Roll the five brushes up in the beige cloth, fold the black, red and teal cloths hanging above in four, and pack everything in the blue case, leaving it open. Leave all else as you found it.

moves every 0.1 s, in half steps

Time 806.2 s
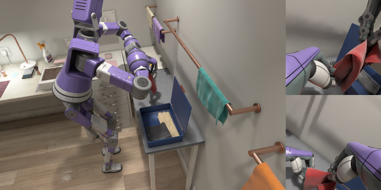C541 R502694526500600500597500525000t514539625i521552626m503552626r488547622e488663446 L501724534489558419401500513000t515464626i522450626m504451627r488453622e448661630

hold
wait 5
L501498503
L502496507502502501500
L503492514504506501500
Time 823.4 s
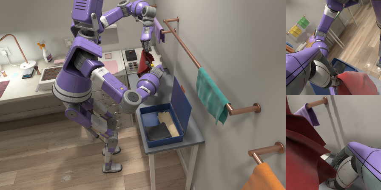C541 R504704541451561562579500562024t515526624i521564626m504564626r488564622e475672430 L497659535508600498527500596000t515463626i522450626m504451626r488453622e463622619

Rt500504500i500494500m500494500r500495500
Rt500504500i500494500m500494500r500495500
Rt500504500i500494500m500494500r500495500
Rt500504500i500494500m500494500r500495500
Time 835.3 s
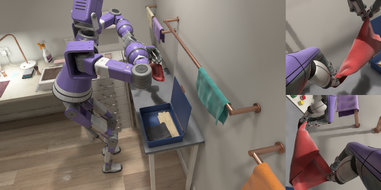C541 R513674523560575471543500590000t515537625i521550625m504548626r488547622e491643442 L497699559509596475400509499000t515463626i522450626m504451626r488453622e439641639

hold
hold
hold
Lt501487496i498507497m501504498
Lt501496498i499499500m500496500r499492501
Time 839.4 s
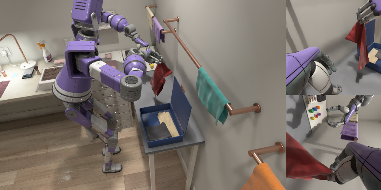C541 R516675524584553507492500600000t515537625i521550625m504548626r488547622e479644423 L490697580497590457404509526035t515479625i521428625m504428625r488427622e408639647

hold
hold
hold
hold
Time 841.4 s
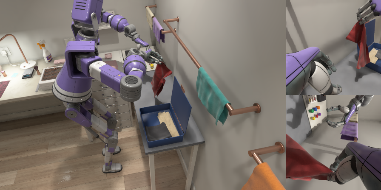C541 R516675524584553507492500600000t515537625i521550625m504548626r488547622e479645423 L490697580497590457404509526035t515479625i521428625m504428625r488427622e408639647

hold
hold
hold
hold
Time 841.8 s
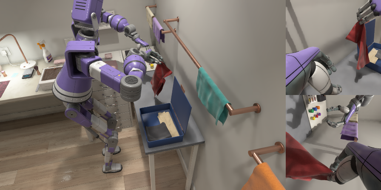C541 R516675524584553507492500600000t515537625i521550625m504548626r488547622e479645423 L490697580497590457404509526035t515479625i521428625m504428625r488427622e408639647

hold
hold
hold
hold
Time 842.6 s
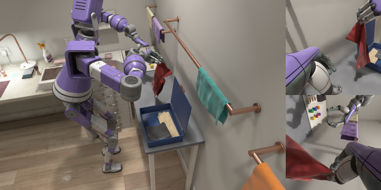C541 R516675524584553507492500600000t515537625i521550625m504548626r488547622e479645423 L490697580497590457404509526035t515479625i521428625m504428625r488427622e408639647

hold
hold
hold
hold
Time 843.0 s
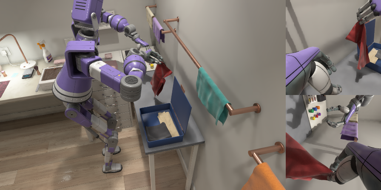C541 R516675524584553507492500600000t515537625i521550625m504548626r488547622e479645423 L490697580497590457404509526035t515479625i521428625m504428625r488427622e408639647

hold
L503504497497500501500t500502500i500498500m500498500r500498500
L507510492494502504500
L514518484489502507500i500498500
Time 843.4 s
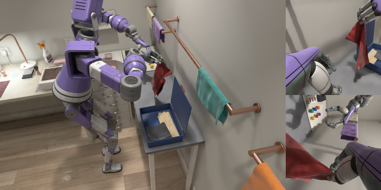C541 R516675524584553507492500600000t515537625i521550625m504548626r488547622e479645423 L491698578495589455404508527039t515480625i521426625m504426625r488426622e409639647

L523524478487504508500
L527530472482504508500e558500493
L531534467480504510500e564510489
L534534465479504512500e565520485
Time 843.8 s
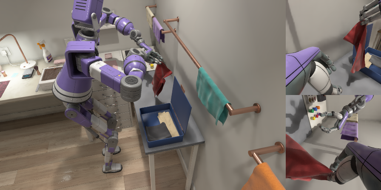C541 R516675524584553506492500600000t515537625i521550625m504548626r488547622e479645423 L496703573489583446404506529039t515480625i521426625m504426625r488425622e420640646

L534538464478504513500
L534538464477504511500
L533536463477504511500
L528534463480502510500
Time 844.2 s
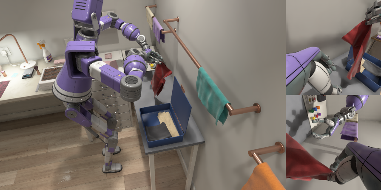C541 R516675524584553507492500600000t515537625i521550625m504548626r488547622e479645423 L503711564478571433405501532039t515480625i521426625m504426625r488425622e432648642

L522530461480498508500
L512524462485492507500
L503518461487488506500
L497510461490484503500
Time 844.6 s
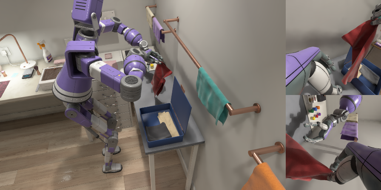C541 R516675524584553507492500600000t515537625i521550625m504548626r488547622e479645423 L505715557478563425404500528039t515481625i521426625m504426625r488425622e436656638

L493508461491482501500
L490508462493482502500
L491510465493486502500
L493508468496490501500
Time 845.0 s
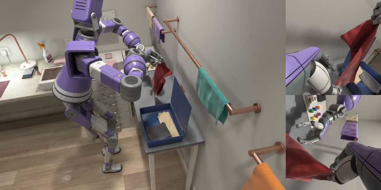C541 R516675524584553507492500600000t515537625i521550625m504548626r488547622e479645423 L504717548487558420401500515039t515481625i521426625m504426625r488425622e437657637

L495512473497492501500
L495512477
L497514480
L499512480
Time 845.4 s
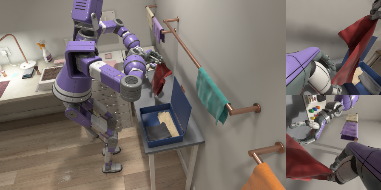C541 R516675524584553507492500600000t515537625i521550625m504548626r488547622e479645423 L503719543489557419401500513039t515481625i521426625m504426625r488425622e440658635

L499514480
L499514480
L499514480
L497512484
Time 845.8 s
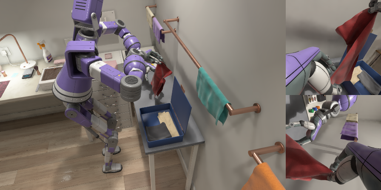C541 R516675524584553507492500600000t515537625i521550625m504548626r488547622e479645423 L503722539489557419401500513039t515481625i521426625m504426625r488425622e443660633

L498510487
L500506489
L500504494
hold
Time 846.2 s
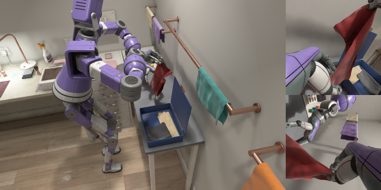C541 R516675524584553507492500600000t515537625i521550625m504548626r488547622e479645423 L503723538489558419401499513039t515481625i521426625m504426625r488425622e445661632

hold
hold
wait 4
Lt500494500i500505500m500505500r500505500
hold
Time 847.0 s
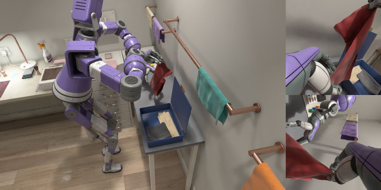C541 R516675524584553507492500600000t515537625i521550625m504548626r488547622e479645423 L503723538489558419401500513037t515479625i521427625m504427625r488427622e445661632

Lt500494500i500505500m500505500r500505500
Lt500495500i500505500m500505500r500506500
Lt500495500i500505500m500505500r500506500
Lt500495500i500505500m500505500r500506500
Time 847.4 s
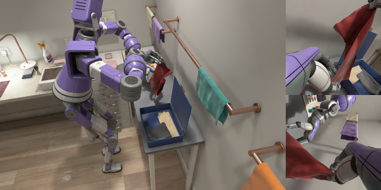C541 R516675524584553507492500600000t515537625i521550625m504548626r488547622e479645423 L503723538489558419401500513022t515472625i521434625m504434625r488435622e445661632

Lt500495500i500505500m500505500r500506500
Lt500495500i500505500m500505500r500506500
Lt500495500i500505500m500505500r500506500
Lt500495500i500505500m500505500r500506500
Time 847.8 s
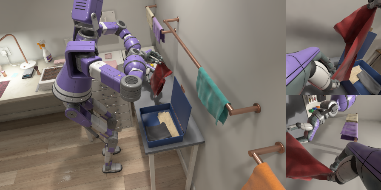C541 R516675524584553507492500600000t515537625i521550625m504548626r488547622e479645423 L503723538489558419401500513010t515466625i521440625m504441625r488442622e445661632

Lt500495500i500505500m500505500r500506500
Lt500495500i500505500m500505500r500506500
Lt500495500i500506500m500505500r500506499
Lt500494500i500506500m500505500r500505499
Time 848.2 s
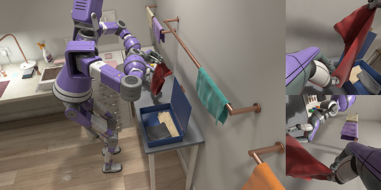C541 R516675524584553507492500600000t515537625i521550625m504547626r488547622e479645423 L503723538489558419401500513000t515461625i521445626m504447626r488450622e445661632

Lt500493500i500507499m500506500
Lm500504499
Lt500489497i499509497m501505498
Lt501483495i499511496m501506497
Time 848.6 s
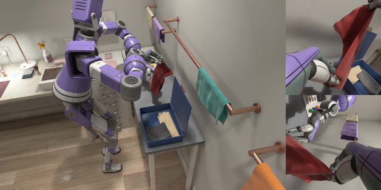C541 R516675524584553507492500600000t515537625i521550625m504547626r488547622e479645423 L503723538489557419401500513000t515461626i521447626m503449627r488453621e445661632

hold
hold
hold
hold
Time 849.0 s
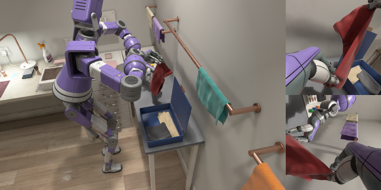C541 R516675524584553507492500600000t515537625i521550625m504547626r488547622e479645423 L503723538489557419401500513000t515461626i522448626m504449627r488453621e445661632

hold
hold
hold
hold
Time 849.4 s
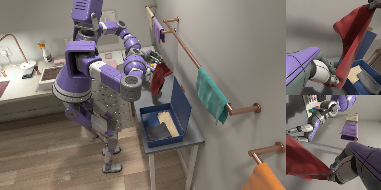C541 R516675524584553507492500600000t515537625i521550625m504547626r488547622e479645423 L503723538489557419401500513000t515461626i522448626m504449627r488453621e445661632

hold
hold
hold
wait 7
R500500500500502500500
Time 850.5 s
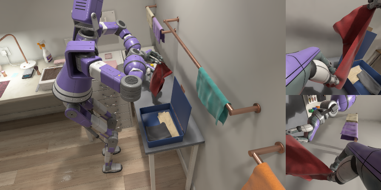C541 R516675524584553507492500600000t515537625i521550625m504547626r488547622e479645423 L503723538489557419401499513000t515461626i522448626m504449627r488453621e445661632

R500500500499504502500 L501498503501502498500
R500502500501508504500 L502496507503504499500
R500504500502512507500 L502494513504506499500
R500508500502516511500 L503492516506508502500
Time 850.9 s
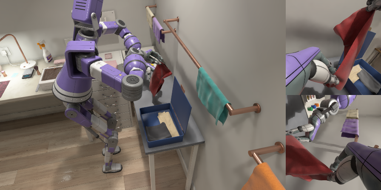C541 R516676524583556501499499600000t515537625i521550625m504547626r488547622e480645424 L503722539487559421401500516000t515460626i522448626m504449627r488453621e445659632

R500508500502520511500e519498524 L504490518508510501500
R500510500502522511500 L506488519508510501500
R500510500500522511500 L504490518508512501500
R500508500502520513500 L504490518508512501500
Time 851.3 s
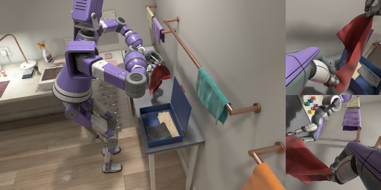C541 R516678523577563490514498599000t515537625i521550625m504548626r488547622e484645429 L503720543481563425403498524000t515460626i522448626m504449627r488453621e446655633

R500508500502520513500 L504490518508510501500e506476502
R500510500502522513500 L504488518508510501500e506476502
R500510500502522513500 L505488517506510500500e504480501
R501510498502522511500 L504490518508510501500
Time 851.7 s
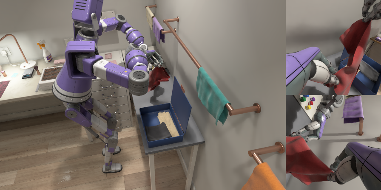C541 R516681523568570480529499596000t515537625i521550625m504548626r488547622e487646434 L504718547476567430405497530000t515460626i522448626m504449627r488453621e446651634

R501508498502520511500 L504490518508510501500
R503512499504520512500 L502490518511510500500
R503512499507520511500 L502488518512508496500
R503514499509522512500 L505486517515506495500
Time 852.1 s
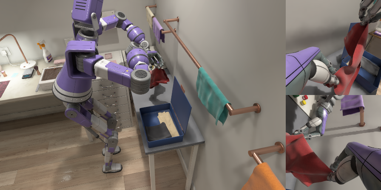C541 R516683522559576474543498590000t515537625i521550625m504548626r488547622e489648438 L505716551473573437407495535000t515460626i522448626m504449627r488453621e447646634

R503514499511522510500 L503486516515506493500
R503516499513522511500 L503486516517504493500
R503518499513520511500 L502486518518504492500
R503516497511520510500 L502486518518504492500
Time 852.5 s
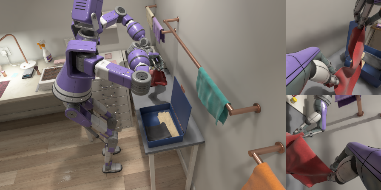C541 R516687522549583473556494583000t515537625i521550625m504548626r488547622e489651440 L505714555475581447407496538000t515460626i522448626m504449627r488453621e449636634

R503516497512520509500 L500488517518504492500e504454495
R503516499514522509500 L501488515517504493500
R503516499514522509500 L501486515517504493500
R505516498513520511500 L503486516517504493500
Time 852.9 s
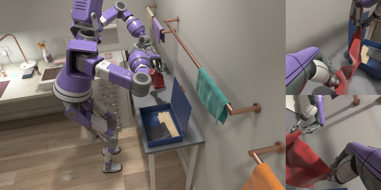C541 R516690522539588474568491573000t515537625i521550625m504548626r488547622e489654441 L505711559478588458408496539000t515460626i522448626m504449627r488453621e450627632

R506516496511520510500 L502488518518504492500e508448484
R503516497512518509500e498508499 L500490517517500493500e502460488
R503516499512516507500 L501490515515496493500e497478497
R505514498513514505500e495504496 L503492510514492490500e482506515
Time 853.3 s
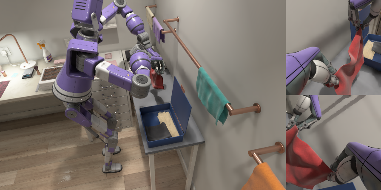C541 R517694521530593478577490563000t515537625i521550625m504548626r488547622e488657441 L506709562484593468408497538000t515460626i522448626m504449627r488453621e451618629

R505520498515514505500e490518492 L504496508513488488500e470544532
R505518498516514504500 L507494511513484488500
R504518499516512504500 L508494513513482488500e468558531
R504516499514510503500 L507496511513482488500e475554523
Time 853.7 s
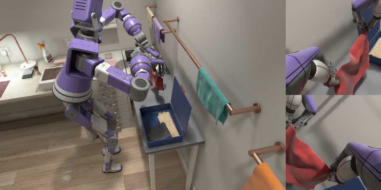C541 R518697521526596485583486554000t515537625i521550625m504548626r488547622e486660439 L508709565495597475404502528000t515460626i522448626m504449627r488453621e445627635

R505518498516512504500 L505498510514482486500e482546515
R505516498516512502500 L505494508514482486500
R503520497516512504500 L505498508513482488500
R503520497514512503500 L505498510513482488500
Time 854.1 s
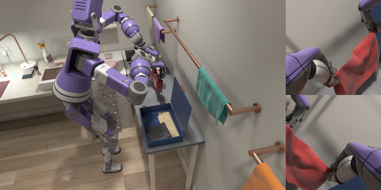C541 R518701521522597494588483545000t515537625i521550625m504548626r488547622e484664437 L509708567506599485402509516000t514460626i522448626m504449627r488453621e443634637

R504518499514512503500 L505496508513482488500
R504516499514512503500 L505496508513482488500
R504518499516510504500 L505498508512484490500
R504516499515510501500 L504498508512486490500
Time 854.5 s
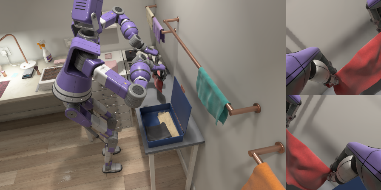C541 R519705521520598502591480536000t515537625i521550625m504548626r488547622e481667436 L511707569516599495401516505000t514460626i522448626m504449627r488453621e445637636

R503514497512508502500 L504498506510488491500
R503510499508506501500 L502500505506490494500
R503506499504504499500 L501500503504494495500
R499502502502502501500
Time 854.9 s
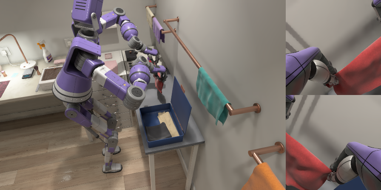C541 R520707521520598506593479531000t515537625i521550625m504548626r488547622e479669435 L511707570521598500402521500000t514460626i522448626m504449627r488453621e447639635

hold
R500500500 L500500500500498500500
hold
hold
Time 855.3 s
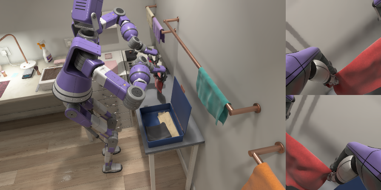C541 R520707521520598506593479531000t515537625i521550625m504548626r488547622e479669435 L511707570521598500402521499000t514460626i522448626m504449627r488453621e447639635

hold
hold
hold
hold
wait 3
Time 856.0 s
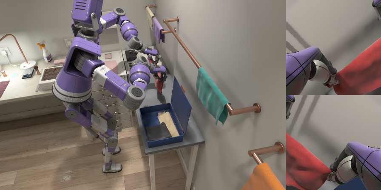C541 R520707521520598506593479531000t515537625i521550625m504548626r488547622e479669435 L511707570521598500402521499000t514460626i522448626m504449627r488453621e447639635

R502508501501500498500 L502506501
R504516499 L504516499501500498500
R509532499501500496500 L509532499499500496500
R515542501502500494500e492514499 L513542500500500494500e509524493
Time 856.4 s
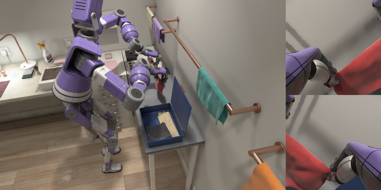C541 R521710521521597507592478531000t515537625i521550625m504548626r488547622e478671434 L512710570522597500403522499000t514460626i522448626m504449627r488453621e448641634

R515552501503500492500 L516552502500500494500e512528490
R517556500503500492500 L516556502501502492500e513534488
R513554500 L513554500e508536490
R508550501503500497500 L508550501499500496500e508532490
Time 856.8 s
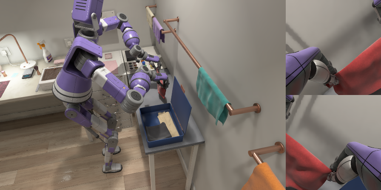C541 R524722521525596508591473531000t515537625i521550625m504548626r488547622e476675435 L516722570527596500404527500000t514460626i522448626m504449627r488453621e450648632

R504542499 L506542502
R501542498501500498500 L500540500
R496534499 L494532498499500497500
R490528498501500496500 L488528498499500496500
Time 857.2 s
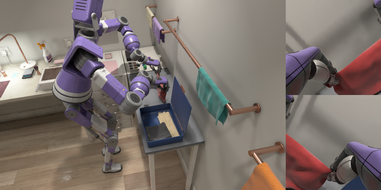C541 R524730521527596509591472531000t515537625i521550625m504548626r488547622e474679435 L516730570528596500404528499000t514460626i522448626m504449627r488453621e451653630

R480524497502500494500 L482526498500500494500
R474520495503500492500 L476522496501500492500
R470518494503500491500 L470518495501500492500
R470518494503502491500e479512493 L470516495501500492500e489520500
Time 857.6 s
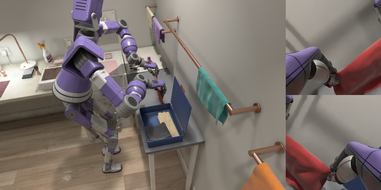C541 R519734520532594511589466530000t515537625i521550625m504548626r488547622e470683434 L511734570533594501406533499000t514460626i522448626m504449627r488453621e449658631

R470518495503500492500 L470518495499500491500e490520498
R470518495503500492500 L470520495499500491500
R470522494503500492500 L470520495499500491500
R472520494503500492500 L472520496501500492500
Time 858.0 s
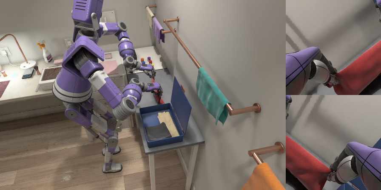C541 R513738519537592513587461529000t515537625i521550625m504548626r488547622e465686432 L505737569539592500408539499000t514460626i522448626m504449627r488453621e446663631

R472522496503500492500 L472522494501500492500
R472522496503500492500 L472522494501500492500
R472522496503500492500 L472522494501500492500
R472520494503500492500 L472522496501500492500e492522493
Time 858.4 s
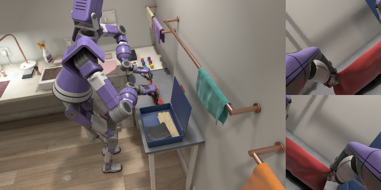C541 R508742518542590514585456528000t515537625i521550625m504548626r488547622e461689432 L499742568545590501410545499000t514460626i522448626m504449627r488453621e444668630

R472522494503500492500 L472522496499500491500e495522492
R472522494503500492500 L474520497499500491500
R472522496503500492500 L472522494500500494500
R474518497503500492500e485510501 L474518495500500494500
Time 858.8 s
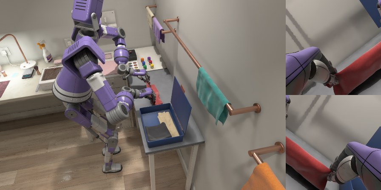C541 R502746518547587516583451527000t515537625i521550625m504548626r488547622e456692431 L494746567549587500413549499000t514460626i522448626m504449627r488453621e442673628

R474520495500500494500 L474520495500500494500
R476520496500500494500 L476520496e481524495
R476520496501500496500 L476520496499500496500e476526496
R476518496501500496500 L475518498500500494500e478524496
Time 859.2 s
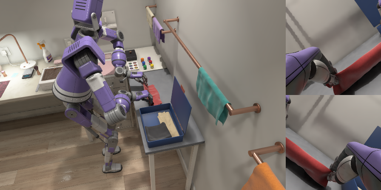C541 R497750517550585517581447527000t515537625i521550625m504548626r488547622e453694431 L489750566552585500415552499000t514460626i522448626m504449627r488453621e438677627

R476518496501500496500 L475518498e483522494
R478518496501500496500 L478518496501500496500
R479516494501500496500 L478516496499500496500
R476516496501500496500 L476516496499500496500
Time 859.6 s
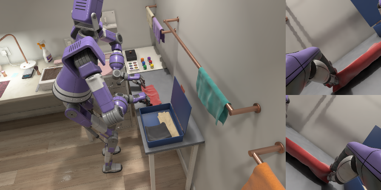C541 R493753516552584517579445527000t515537625i521550625m504548626r488547622e450696431 L485753565555583500417555499000t514460626i522448626m504449627r488453621e435682626

R480514497501500496500 L478514496499500496500
R482514498501500496500 L480514497
R486510497 L486510497501500498500
R488508498501500498500 L488508498501500498500
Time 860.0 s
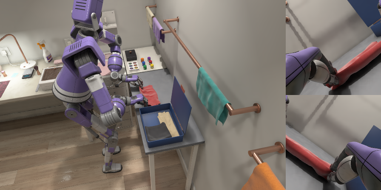C541 R489755515554582518578443526000t515537625i521550625m504548626r488547622e447697432 L481756565557582501418557499000t514460626i522448626m504449627r488453621e434684624

R490506498 L492504499
R492504499 L494504500
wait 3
Ri499492497
Rt500509497i500496499m500500499r499503500 Lt501489497i499506498m500502498r499497501
